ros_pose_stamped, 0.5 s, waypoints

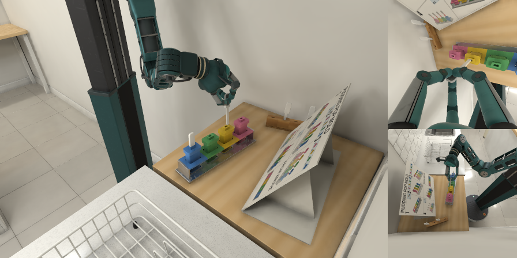R 454 -191 1145, 31 48 -82, -81 -33 -49, 5, tips 0 -9 151, 7 4 151, -13 8 153. Base. Camera 599 -906 1549, -28 76 -59, 95 32 -5
pose: {position: {x: 0.4541, y: -0.1911, z: 1.1449}, orientation: {x: -0.814, y: 0.498, z: -0.007, w: 0.298}}
gripper: {position: 0.0048}
thumb: {thumb_x: 0.0000, thumb_y: -0.0089, thumb_z: 0.1508}
index: {index_x: 0.0068, index_y: 0.0039, index_z: 0.1508}
middle: {middle_x: -0.0133, middle_y: 0.0077, middle_z: 0.1531}
base: {forward: 0.0000, left: 0.0000, turn_left: 0.000}

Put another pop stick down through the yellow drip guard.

pose: {position: {x: 0.4522, y: -0.1846, z: 1.1345}, orientation: {x: -0.821, y: 0.487, z: 0.018, w: 0.297}}
gripper: {position: 0.0000}
thumb: {thumb_x: 0.0000, thumb_y: -0.0030, thumb_z: 0.1477}
index: {index_x: -0.0024, index_y: -0.0017, index_z: 0.1450}
middle: {middle_x: 0.0012, middle_y: -0.0009, middle_z: 0.1451}
base: {forward: -0.0001, left: 0.0000, turn_left: 0.000}
